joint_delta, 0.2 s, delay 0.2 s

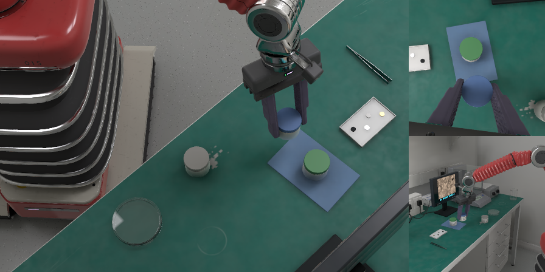R joints -66 41 76 -12 51 42, 360 643 87, 24 13 -96, 50 -86 1, 48. Camera 925 575 1209, -43 -7 -90, -6 100 -5

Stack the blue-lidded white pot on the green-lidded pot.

R521612297517580457495
